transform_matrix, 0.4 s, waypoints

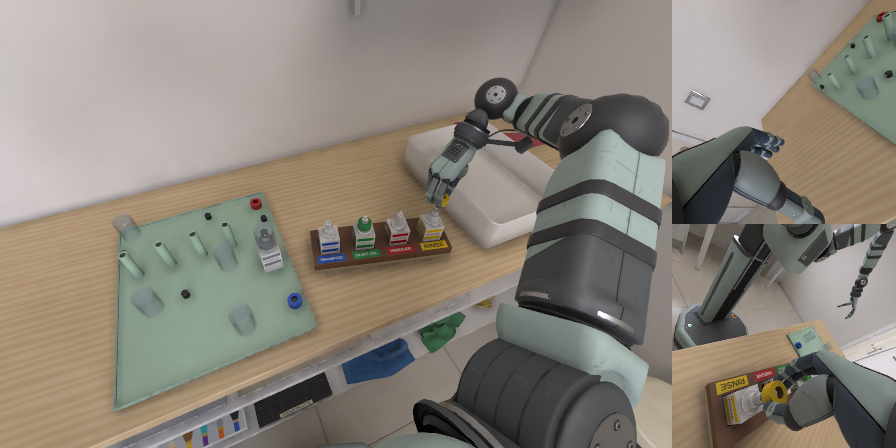R 396 -488 147, 0 0 -100, -10 99 0, 22, tips 12 22 104, 20 57 105, 6 57 105, -8 37 47. L 456 323 205, 0 0 -100, -100 0 0, 81, tips 13 10 103, 18 -89 104, 3 -89 105, -11 -90 102. Base. Head -33 48. Camera 119 -47 598, 56 -36 -75, -54 -84 0
right matrix: -0.995 -0.102 -0.003 0.396 -0.102 0.995 0.002 -0.488 0.003 0.002 -1.000 0.147; gripper: 0.022; thumb: 0.012 0.022 0.104; index: 0.020 0.057 0.105; middle: 0.006 0.057 0.105; ring: -0.008 0.037 0.047
left matrix: -0.001 -1.000 -0.001 0.456 -1.000 0.001 0.003 0.323 -0.003 0.001 -1.000 0.205; gripper: 0.081; thumb: 0.013 0.010 0.103; index: 0.018 -0.089 0.104; middle: 0.003 -0.089 0.105; ring: -0.011 -0.090 0.102
base: 0.000 0.000 0.000
head: -0.574 0.845

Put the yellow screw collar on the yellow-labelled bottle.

right matrix: -0.995 -0.102 -0.003 0.397 -0.102 0.995 0.000 -0.484 0.003 0.000 -1.000 0.141; gripper: 0.007; thumb: 0.013 0.039 0.099; index: 0.019 0.048 0.102; middle: 0.005 0.048 0.102
left matrix: 0.000 -1.000 -0.001 0.457 -1.000 0.000 0.000 0.326 0.000 0.001 -1.000 0.204
base: 0.000 -0.001 0.000
